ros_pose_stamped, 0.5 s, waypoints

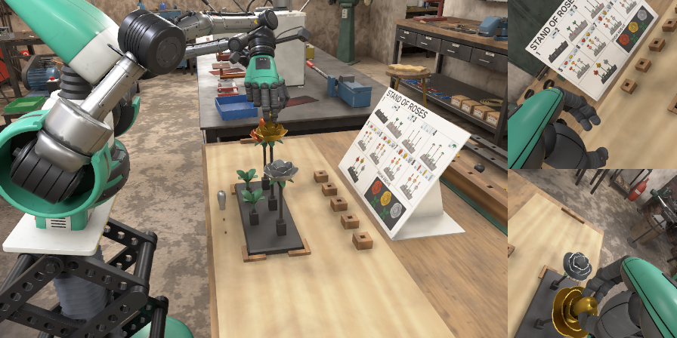R 496 8 295, 0 0 -100, -15 -99 0, 17, tips 16 30 124, 24 63 126, 6 61 125, -10 43 56, -22 42 51. L 550 319 215, 0 0 -100, -91 41 0, 30, tips 15 -24 124, 23 -69 125, 6 -69 125, -10 -40 66, -21 -39 60. Base. Camera 360 -895 598, 9 89 -44, 99 -12 -4
right_pose: {position: {x: 0.4963, y: 0.0076, z: 0.2947}, orientation: {x: 0.997, y: -0.075, z: 0.002, w: 0.001}}
right_gripper: {position: 0.0172}
right_thumb: {thumb_x: 0.0156, thumb_y: 0.0298, thumb_z: 0.1243}
right_index: {index_x: 0.0239, index_y: 0.0625, index_z: 0.1258}
right_middle: {middle_x: 0.0058, middle_y: 0.0615, middle_z: 0.1248}
right_ring: {ring_x: -0.0098, ring_y: 0.0429, ring_z: 0.0558}
right_little: {little_x: -0.0220, little_y: 0.0417, little_z: 0.0509}
left_pose: {position: {x: 0.5497, y: 0.3194, z: 0.2150}, orientation: {x: -0.544, y: 0.839, z: -0.001, w: 0.000}}
left_gripper: {position: 0.0304}
left_thumb: {thumb_x: 0.0153, thumb_y: -0.0240, thumb_z: 0.1241}
left_index: {index_x: 0.0231, index_y: -0.0694, index_z: 0.1253}
left_middle: {middle_x: 0.0062, middle_y: -0.0693, middle_z: 0.1248}
left_ring: {ring_x: -0.0098, ring_y: -0.0400, ring_z: 0.0658}
left_little: {little_x: -0.0211, little_y: -0.0388, little_z: 0.0597}
base: {forward: 0.0000, left: 0.0000, turn_left: 0.000}

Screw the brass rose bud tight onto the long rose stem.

right_pose: {position: {x: 0.4970, y: 0.0070, z: 0.2940}, orientation: {x: 0.964, y: 0.267, z: 0.000, w: 0.003}}
right_gripper: {position: 0.0299}
right_thumb: {thumb_x: 0.0155, thumb_y: 0.0239, thumb_z: 0.1243}
right_index: {index_x: 0.0234, index_y: 0.0700, index_z: 0.1259}
right_middle: {middle_x: 0.0057, middle_y: 0.0682, middle_z: 0.1249}
right_ring: {ring_x: -0.0098, ring_y: 0.0419, ring_z: 0.0583}
right_little: {little_x: -0.0220, little_y: 0.0407, little_z: 0.0534}
left_pose: {position: {x: 0.5498, y: 0.3192, z: 0.2152}, orientation: {x: -0.544, y: 0.839, z: -0.001, w: 0.000}}
left_gripper: {position: 0.0305}
left_thumb: {thumb_x: 0.0152, thumb_y: -0.0241, thumb_z: 0.1240}
left_index: {index_x: 0.0230, index_y: -0.0687, index_z: 0.1247}
left_middle: {middle_x: 0.0062, middle_y: -0.0694, middle_z: 0.1248}
left_ring: {ring_x: -0.0098, ring_y: -0.0401, ring_z: 0.0660}
left_little: {little_x: -0.0208, little_y: -0.0388, little_z: 0.0597}
base: {forward: -0.0001, left: 0.0000, turn_left: 0.000}
